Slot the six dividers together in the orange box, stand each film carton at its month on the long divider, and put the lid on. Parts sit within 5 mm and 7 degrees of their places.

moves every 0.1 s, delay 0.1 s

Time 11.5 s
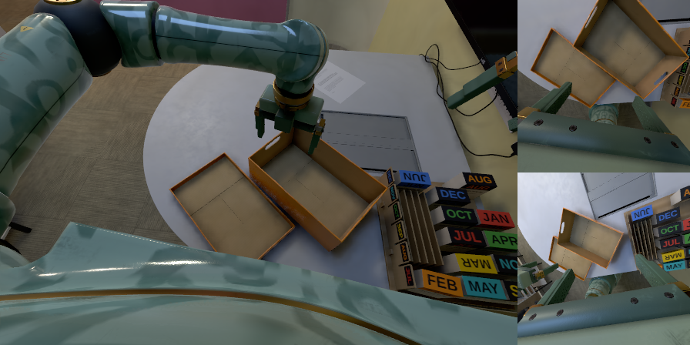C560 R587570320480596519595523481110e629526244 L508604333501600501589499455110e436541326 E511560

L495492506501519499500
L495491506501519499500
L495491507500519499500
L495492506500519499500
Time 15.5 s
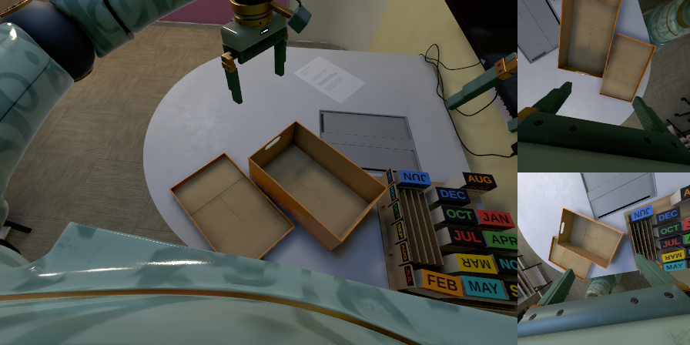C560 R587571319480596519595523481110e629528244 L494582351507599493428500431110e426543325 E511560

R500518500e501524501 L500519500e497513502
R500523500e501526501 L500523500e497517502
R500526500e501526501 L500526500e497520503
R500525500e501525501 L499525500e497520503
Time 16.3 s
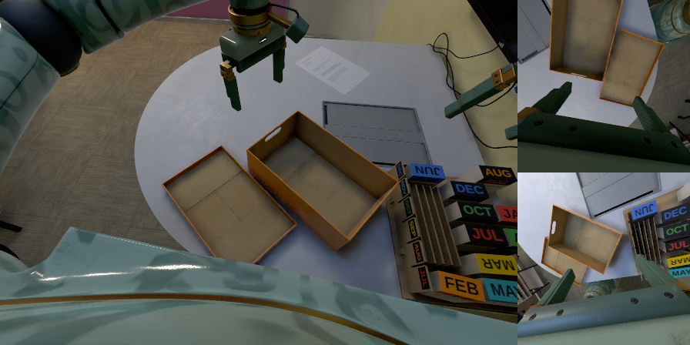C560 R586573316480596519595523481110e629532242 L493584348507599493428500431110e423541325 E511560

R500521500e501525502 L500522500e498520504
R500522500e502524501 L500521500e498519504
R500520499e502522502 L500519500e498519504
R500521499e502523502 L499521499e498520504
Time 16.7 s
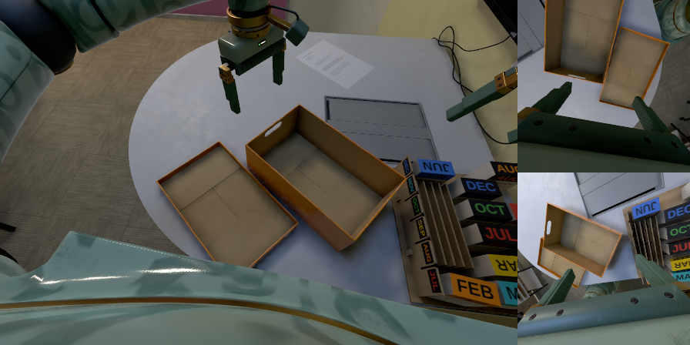C560 R586573314480596519595523481110e630532240 L493584346507600493428500431110e422539324 E511560

R500520500e502522502 L499521499499500500500e498519504
R500519500e502522502 L500519500e498517505
R500521500e502523502 L500521500e498519505
R500522499e502524502 L500522499e498520505
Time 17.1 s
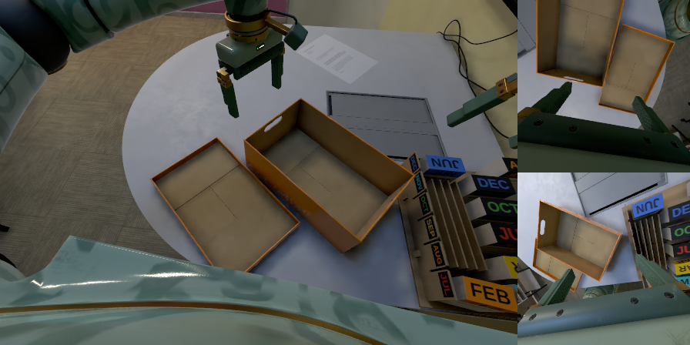C560 R585572312480596519595523481110e630534238 L492584343507599492428500431110e421539323 E511560

R499521499e502523502 L500520499e498519505
R500519499e502522502 L500519500e498518505
R500519499e502522502 L500520499e498518505
R500519499e502522502 L499519499e498517505
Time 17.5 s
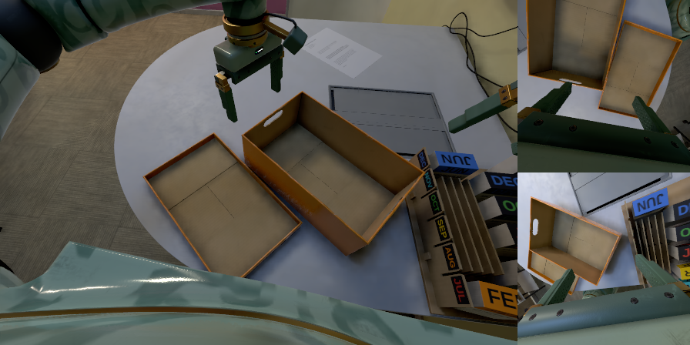C560 R585573308480596519595523481110e630535235 L491584340507599492428500431110e419538322 E511560

R500517500e502521503 L499517500e498516505
R499517499e502520503 L500517500e498516506
R499516499e502521503 L500516499e498515507
R500513499e502521503 L500513499e498513506
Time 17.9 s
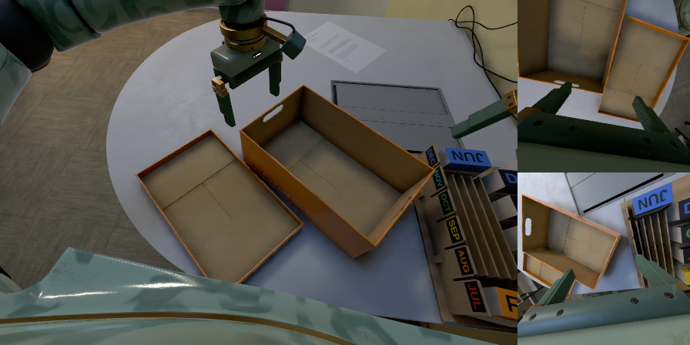C560 R584572305480596519595523481110e630535233 L491583337507599492428500431110e417536321 E511560

R500508499e501515502 L500507499501500500500e498507504
Le498501501
L499500499
hold
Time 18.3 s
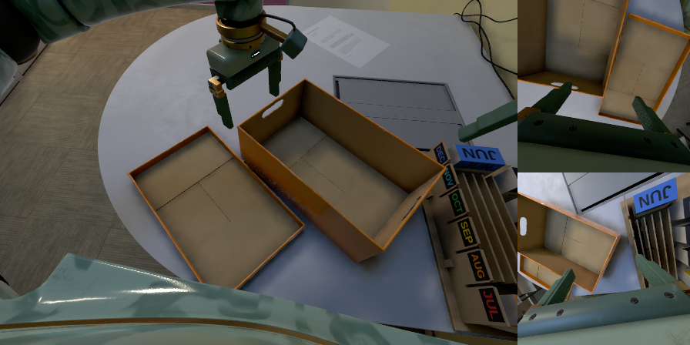C560 R583570303480596519595524481110e630534231 L490581334507600493428501431110e416533320 E511560

R500501500
hold
E499500
E484498
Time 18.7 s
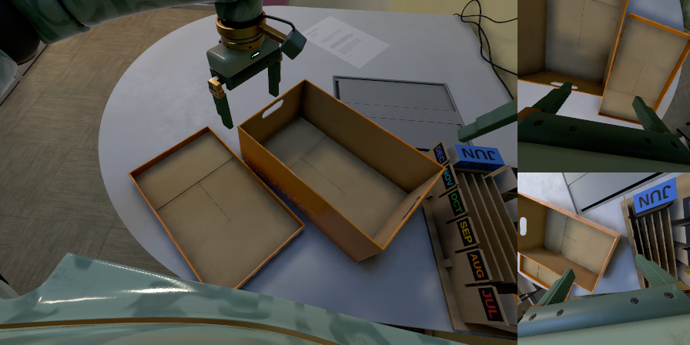C560 R583570303480596519595524481110e630534231 L490581334507599493428501431110e416533320 E511560

E457495
E429491
E416489
E425490
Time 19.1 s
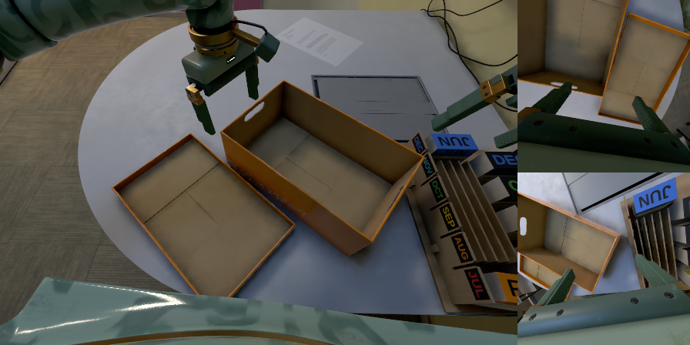C559 R569570317477596515597524499110e628534256 L472582332508599495442500419110e402534304 E501559

E452494
hold
hold
hold
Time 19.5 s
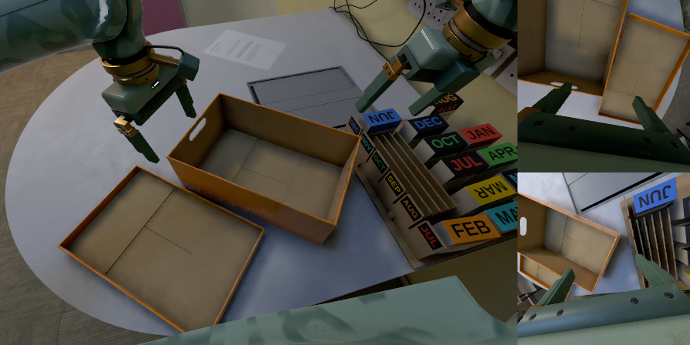C557 R550571331474596510595524519110e621535283 L452582324509599496460500408110e389534283 E489557

hold
hold
hold
R503507498499500498500 L500505500
R507515497499498495500 L500510500
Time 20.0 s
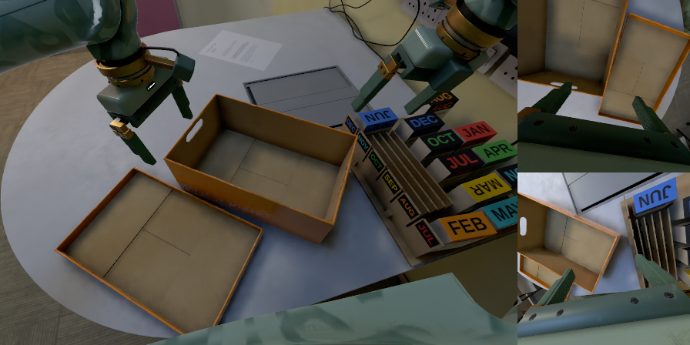C557 R550572331475596509595523519110e621535284 L452583324509599496460500408110e389535283 E489557

R513528495498496491500 L500518500
R518538493496495488500 L499522501
R521543492495494485500 L499520501
R522544492495494484460 L499513500501501500460
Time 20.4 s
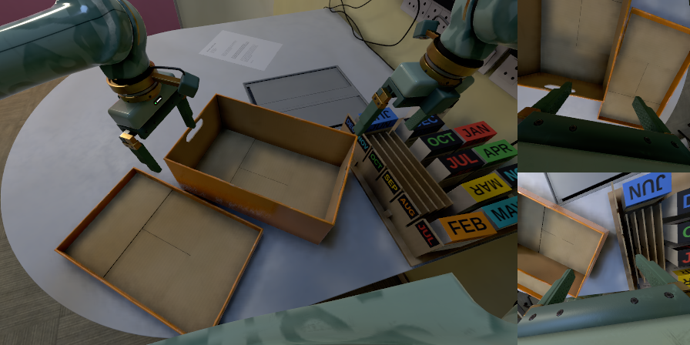C557 R557587329491600503596508525110e620538284 L451591325509599496460500408110e389540282 E489557

R522543492497496489460 L500507500501501500460
R521539492499498496460 L500502500500500500460
R516529494500500500460 L501499499500500501460
R511519496501500500460 L500499499500500501460
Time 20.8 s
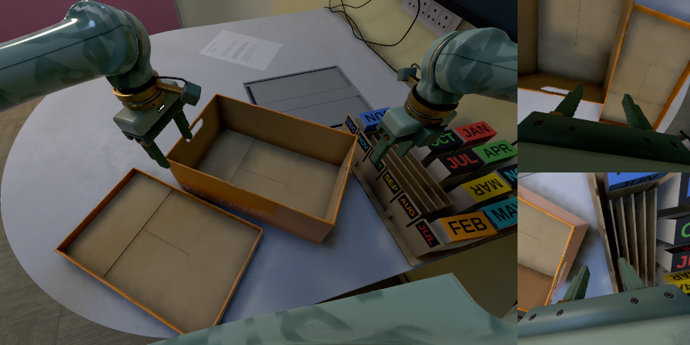C557 R565603326500600500596500529030e622542281 L451593325509600497460501408050e389541282 E489557

R505509498 L499500499500500500472
hold
hold
hold
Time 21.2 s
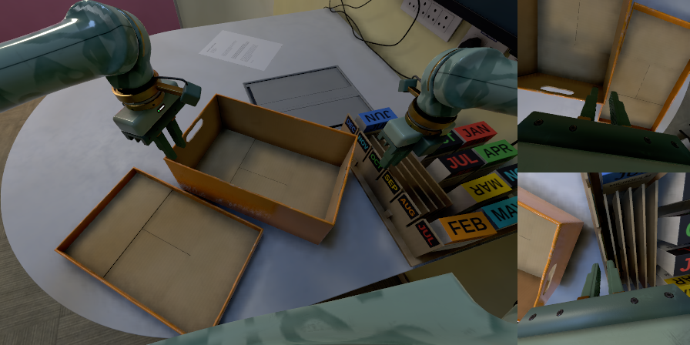C557 R567605325501600500596499529013e623542279 L451593325509600497460501408022e389541282 E489557

hold
R502504499499501500500
R504509498
R503514499499501500500
R502517500
R500516500
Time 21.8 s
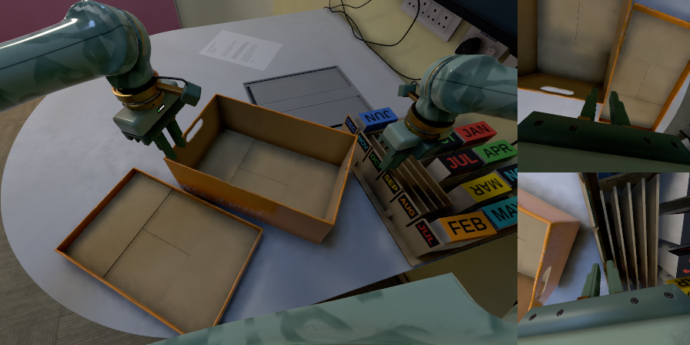C557 R568610325501600499596500528013e622543279 L451593325509600497460501408022e389541282 E489557

R500512499
R500507499
hold
hold
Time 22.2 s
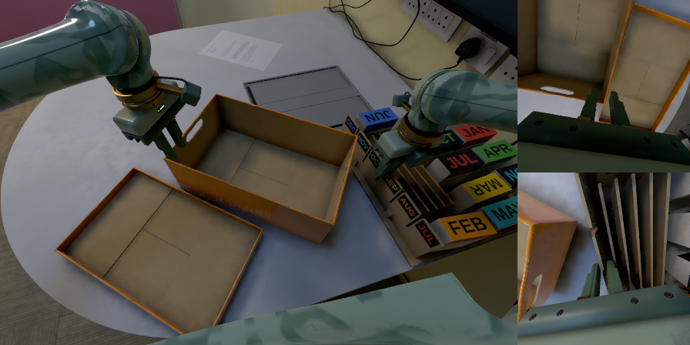C557 R568615325501600499596500528013e622544280 L451593325509600497460501408022e389541282 E489557

R500499500500500500487
hold
hold
hold
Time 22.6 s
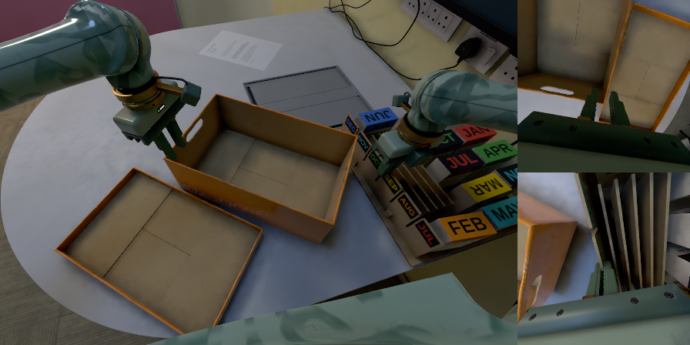C557 R568615325501600499596500528003e622544280 L451593325509600497460501408022e389541282 E489557

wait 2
R499493499
R500485499
R500473499
R500463499
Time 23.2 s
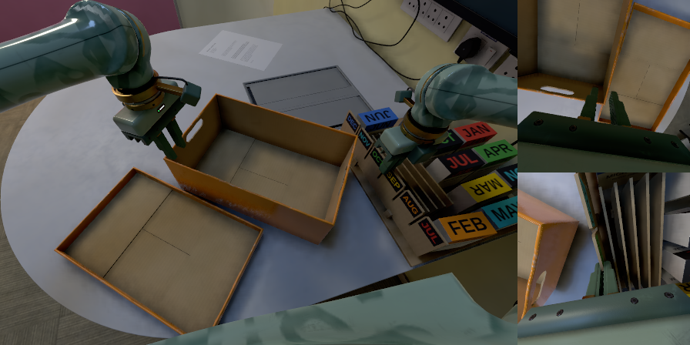C557 R568608325501600499596500528003e623543279 L451593325509600497460501408022e389541282 E489557

R500454500
R500449500
R497447500
R492450500500499500500
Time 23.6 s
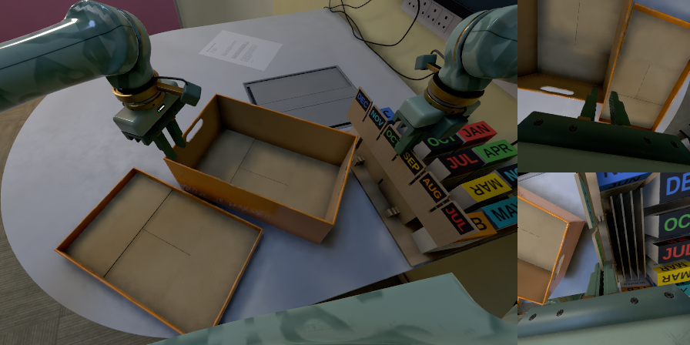C557 R568588325500600499596500528003e623537279 L451593325509600497460501408022e389541282 E489557

R483465501500493500500
R474481502499487500500
R466493504499483500500
R460499505500482500500
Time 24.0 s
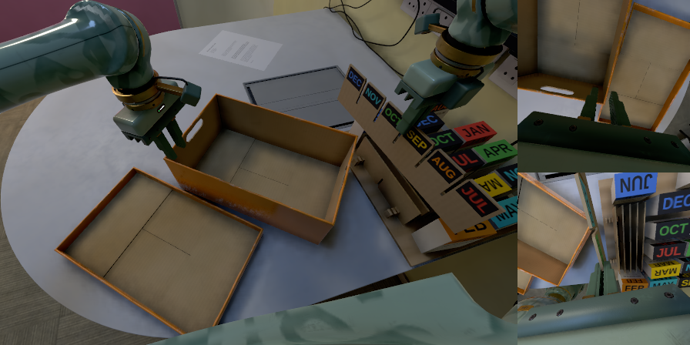C557 R558578326501600499590500543003e617536288 L451593325509600497460501408022e389541282 E489557

R458501504500481500500
R458501504500481501500
R458501504501481501500
R458501504501482501500
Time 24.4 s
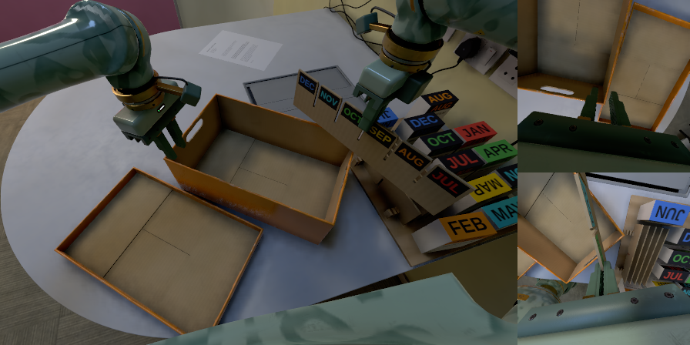C557 R542578328501600499577500563003e609538299 L451593325509600497460501408022e389541282 E489557

R458501504500482501500
R458501505500481501500
R458501505501481500500
R458501504501482500500
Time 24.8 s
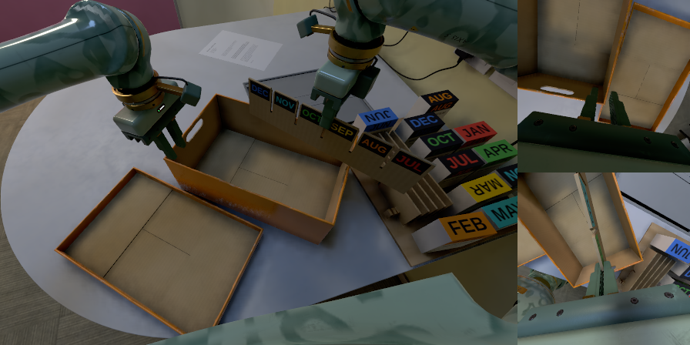C557 R522579330501600499554500584003e590540312 L451593325509600497460501408022e389541282 E489557

R458501504500482501500
R459501504500482501500
R463500504501483501500e464509511
R468500504501485501500
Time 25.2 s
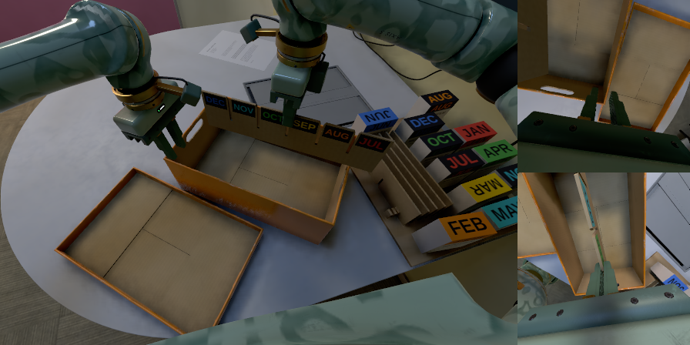C557 R505579332501600499530500595003e574542318 L451593325509600497460501408022e389541282 E489557

R476501502500489501500
R484500501500493501500 L501499500
R493499500
R498499500501499500500
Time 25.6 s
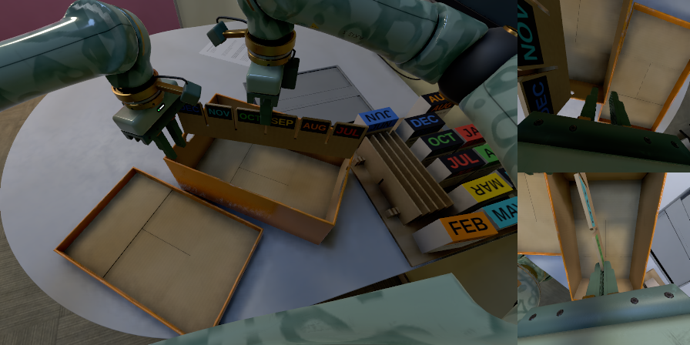C557 R497580333500600499519501598003e566543320 L451593325509600497460501408022e389541282 E489557

hold
hold
hold
R501505501
R501512503501500499500
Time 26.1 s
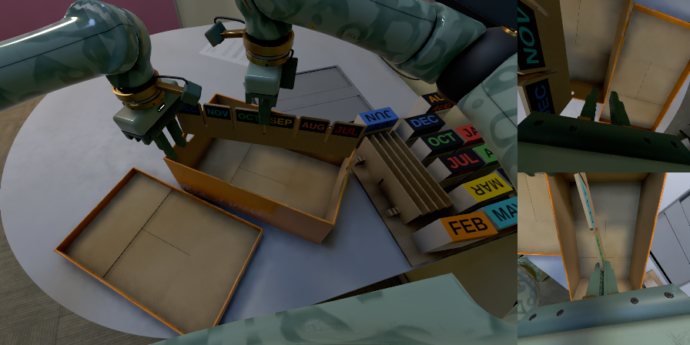C557 R497580333500600500519500598003e566544320 L451593325509600497460501408022e389541282 E489557

R500518502501501499500
R500521500501503500500
R500525499500508500500e500521495
R500528500500512500500 L500500500
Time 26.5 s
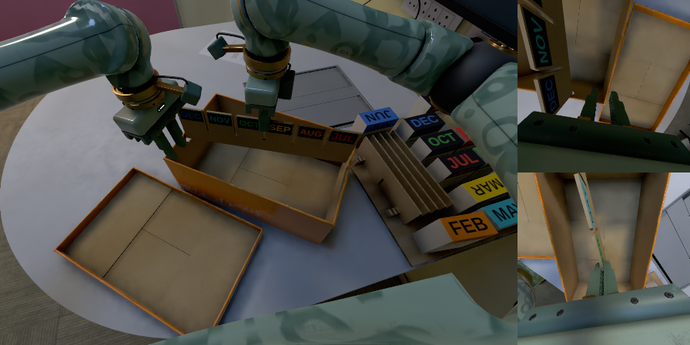C557 R497588334501600501522499598003e566551319 L451593325509600497460501408022e389541282 E489557

R500530500500514500500 L502502505
R500531499501513500500 L505504512
R501532500501508500500 L511508522
R500532500 L514511531
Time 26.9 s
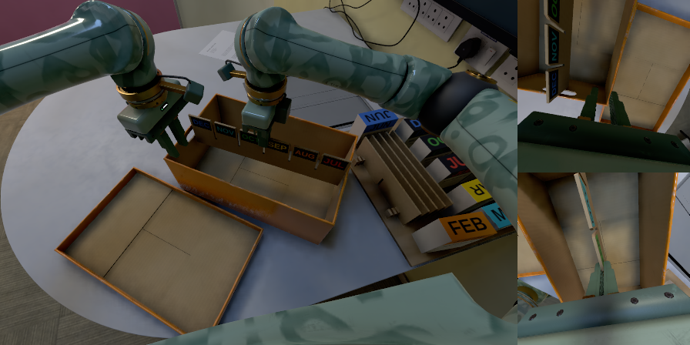C557 R497601334502600501540498592003e566560316 L453594328509600496460500408022e394543285 E489557

R500528500e499524491 L517514537
R500521500 L517515539
R501515500 L515517533
R501511500 L511519524
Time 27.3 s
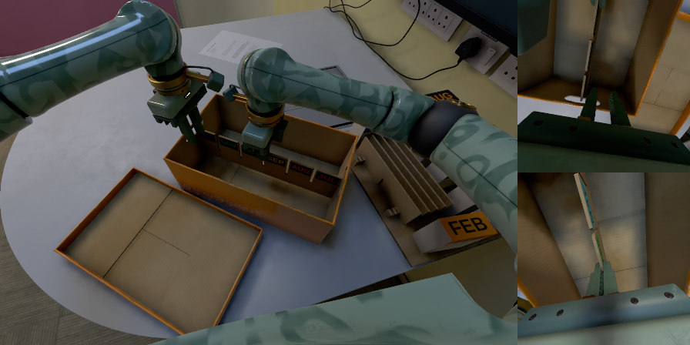C557 R497612334501600501540499592003e566567313 L459600343509600496460500409022e409547292 E489557

R500506499 L506522514
L503523507
L501521502
L501517500
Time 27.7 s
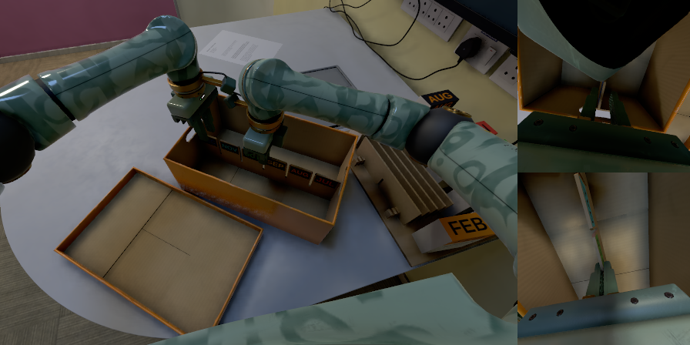C557 R497615334502600501540498592003e565568312 L462609349509600496460500409022e414551293 E489557

L501509500
hold
hold
L500500499500500500478
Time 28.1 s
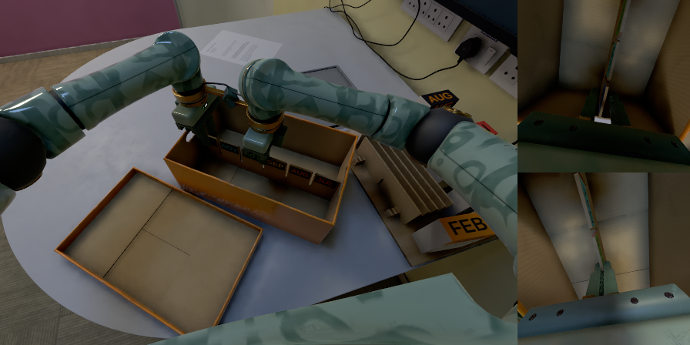C557 R497615334501600501540498592003e566568312 L462613349509600496460500409022e415553292 E489557

hold
hold
L500499499
hold
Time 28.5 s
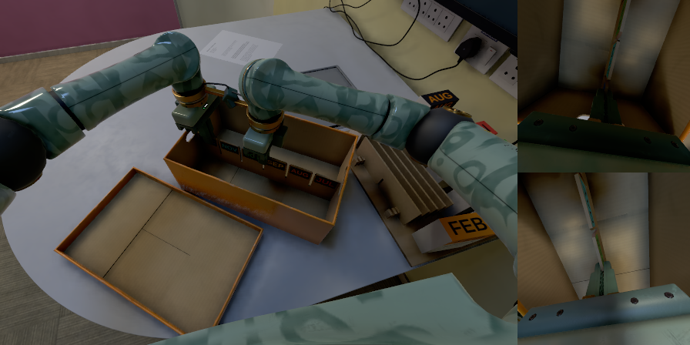C557 R497615334501600501540499592003e566568312 L462614349509600496460500408003e415553292 E489557

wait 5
R500499500500500500510
hold
hold
R500500499
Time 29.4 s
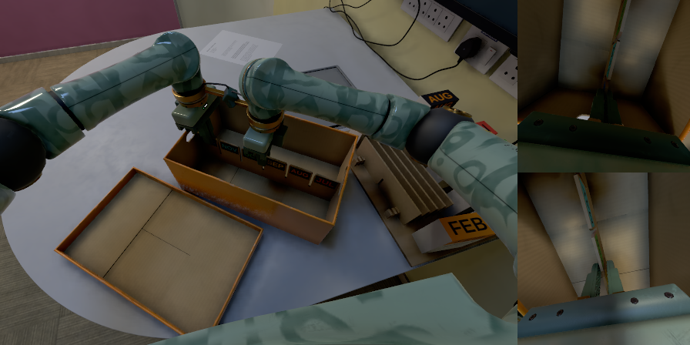C557 R497615334501600501540499592013e566568312 L462614349509600496460500409003e415553292 E489557

R500496499
R500490499
R500480500
R500471499
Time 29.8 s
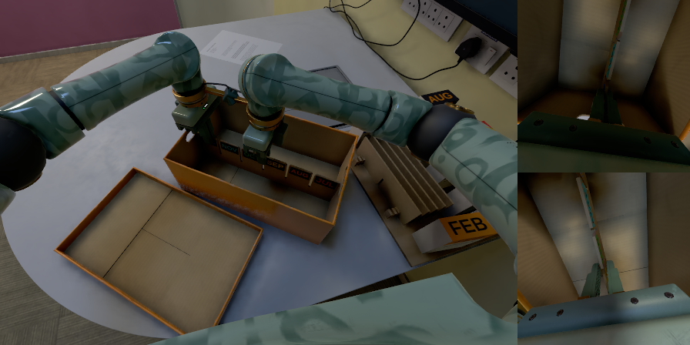C557 R497610334501600501540499592013e566565314 L462614349509600496460500409003e415553292 E489557

R502463499
R506456499
R515461499500504500500e514472506
R526476498499510500500e524482499
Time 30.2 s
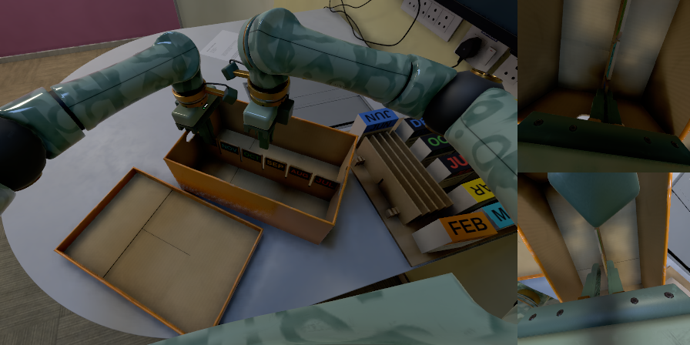C557 R500594334501600501542498591013e569553317 L462614349509600496460500409003e415553292 E489557

R537491498499515500500e535491493
R546499498499518500500e543494487
R551502497499519500500e547496482
R552502497500519500500e547496478
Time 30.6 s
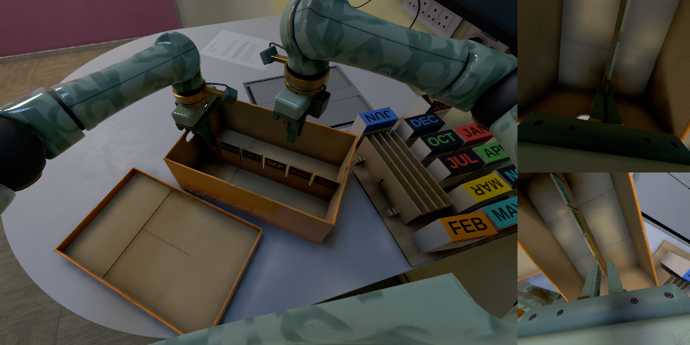C557 R518592333501600500563499578013e586550312 L462614349509600496460500409003e415553292 E489557

R553503497500519500500e545496475
R553503497499519500500e543495472
R552502497499518500500e540494470
R552502497500518499500
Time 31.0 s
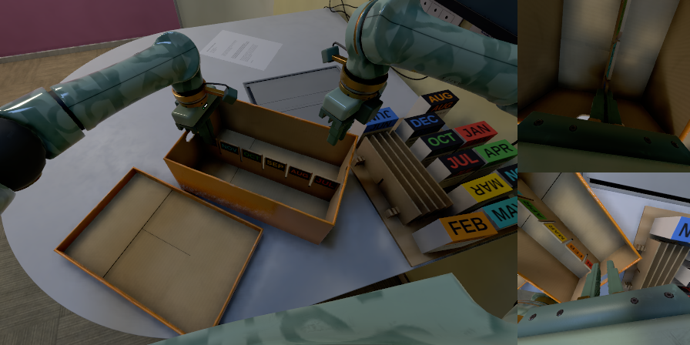C557 R538593332500600500580500560013e601549304 L462613349509600496460500409003e415553292 E489557

R549503498500519499500
R544504498499519500500
R540509498499516500500
R537516498500512500500
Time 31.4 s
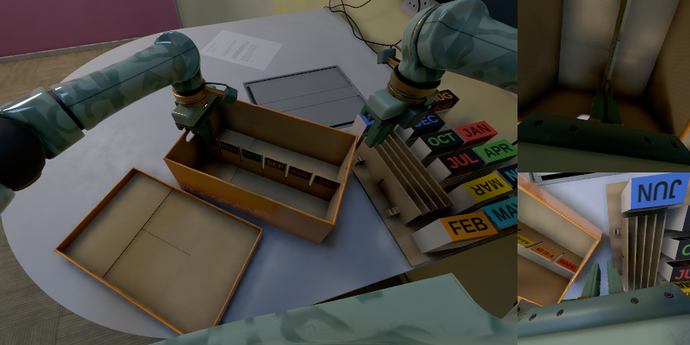C557 R560596331500600499594500534013e617545288 L462613349509600496460500409003e415553292 E489557

R531525499500507500500
R524532499
R516531499
R509523499
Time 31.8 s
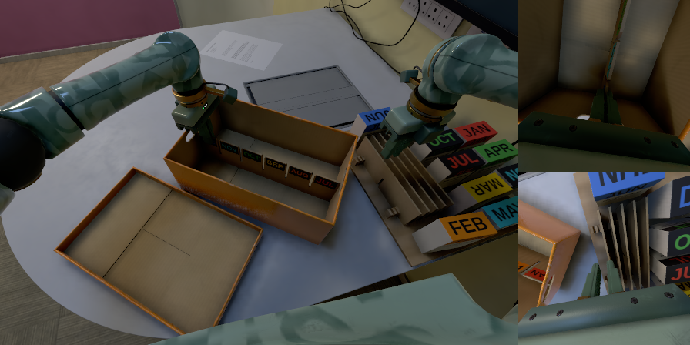C557 R570608331500600499596501528013e621546280 L462613349509600496460500409003e415553292 E489557

R504513499
R501505500
hold
hold
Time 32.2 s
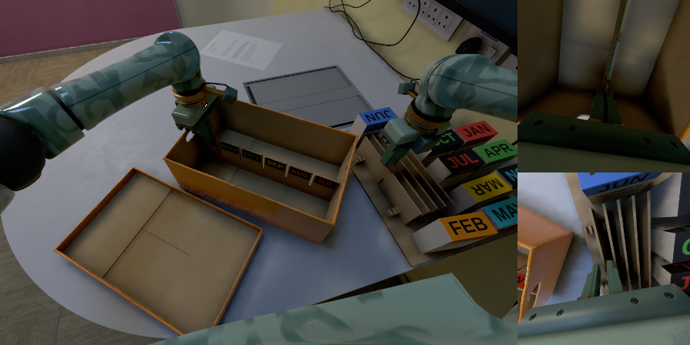C557 R572612331500600499596500528013e622546280 L462613349509600496460500409003e415553292 E489557

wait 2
R500507499
R500514499501500499500
R500517500
R500516500
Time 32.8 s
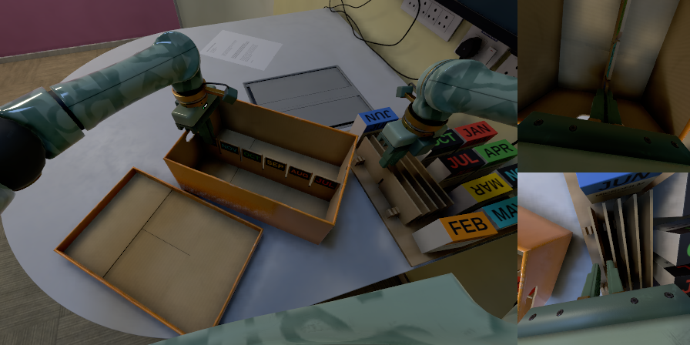C557 R572616331501600500596499528013e621548280 L462613349509600496460500409003e415553292 E489557

R500510499
R500503499
hold
R500499500500500500487
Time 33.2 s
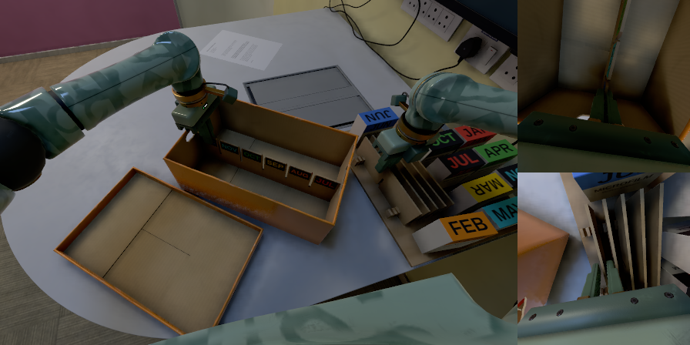C557 R572619331501600500596499528013e621549280 L462613349509600496460500409003e415553292 E489557

hold
hold
hold
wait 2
R500493499
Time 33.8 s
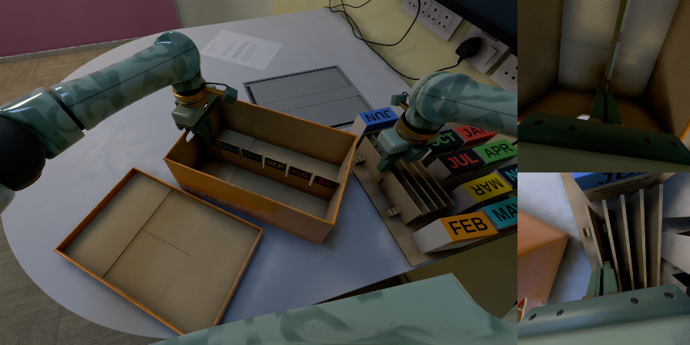C557 R572619331501600500596499528003e621549280 L462613349509600496460500409003e415553292 E489557

R500484499
R500472499
R500462499
R500454500
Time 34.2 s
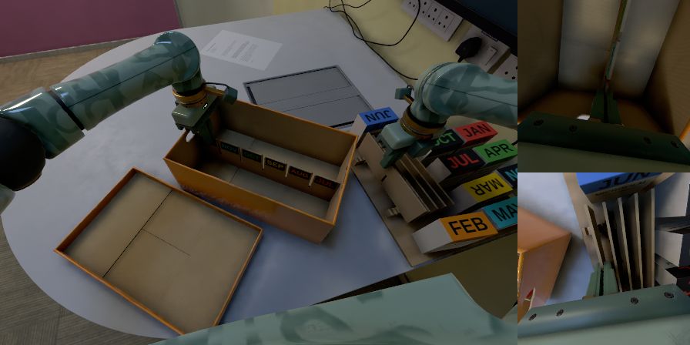C557 R572611331501600500596499528003e622545279 L462613349509600496460500408003e415553292 E489557

R499449500
R496447499
R490450499500501500500
R473466500500505500500
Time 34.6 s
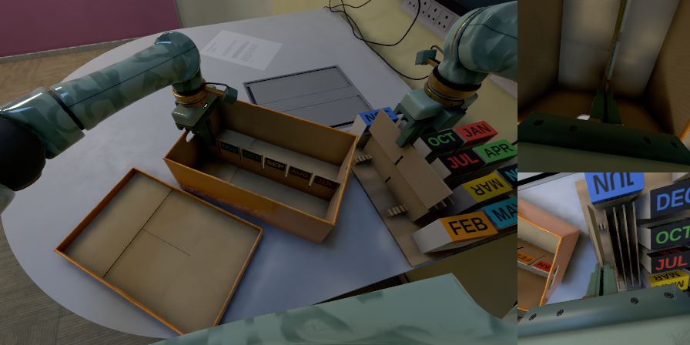C557 R570589331501600500596499528003e622540281 L462613349509600496460500409003e415553292 E489557

R457482501500509500500
R448495501500511500500
R446499501500511500500
R445501501500511500500
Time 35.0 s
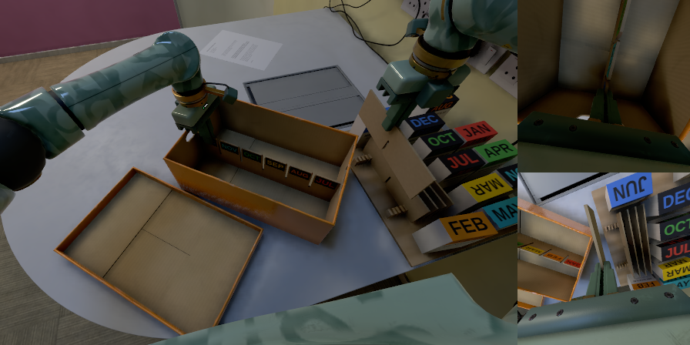C557 R553583331501600500599499515003e611541296 L462613349509600496460500409003e415553292 E489557

R445501501500511501500
R446502501500510501500
R447502501501510501500
R451501500501509500500
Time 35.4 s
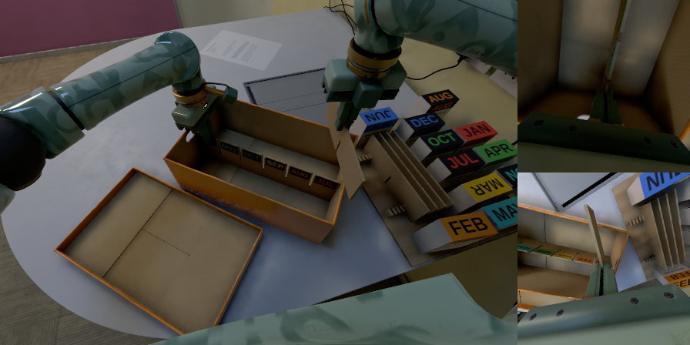C557 R530584332502600500600498500003e594540310 L462613349509600496460500409003e415553292 E489557

R457501500501508500500e463500519
R468501500500506501500
R480501500500504501500
R491500500
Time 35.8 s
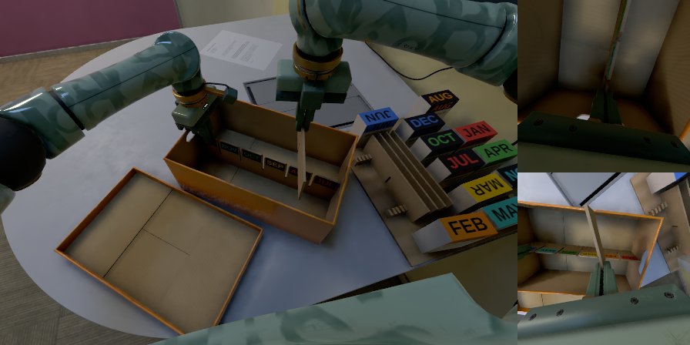C557 R514584332502600500599498490003e582540316 L462614349509600496460500409003e415553292 E489557

R497499500
hold
hold
hold
R500506499500501501500
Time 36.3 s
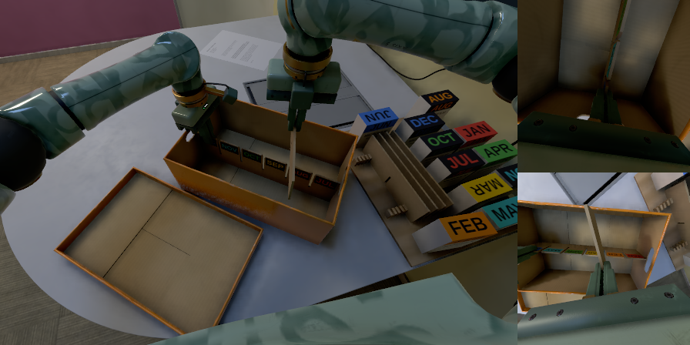C557 R512584333502600501599498489003e581540316 L462614349509600496460500409003e415553292 E489557

R499513499
R500515499500504501500
R501513498500507501500
R503510498500512501500
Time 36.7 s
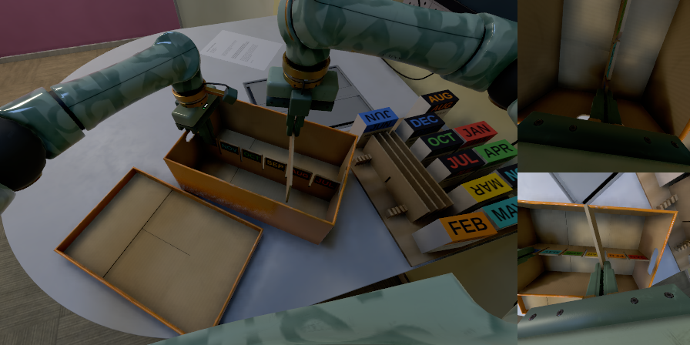C557 R512589333501600501599499484003e582544315 L462614349509600496460500409003e415553292 E489557

R503509499500516500500
R502508499500516500500
R502508499500513500500
R502512499500508500500
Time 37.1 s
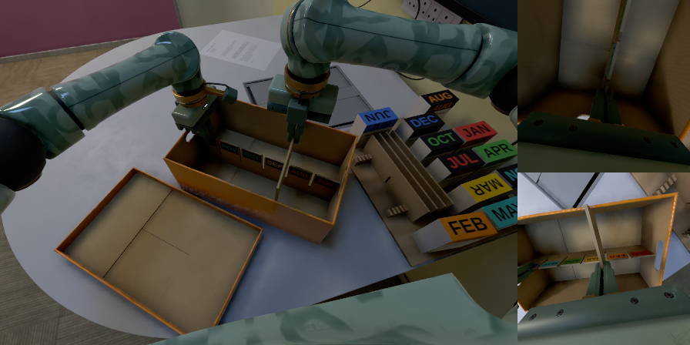C557 R513593332501600501593500464003e583544315 L462614349509600496460500409003e415553292 E489557

R501516499500504500500e501514497
R500518500
R500519500
R500519499
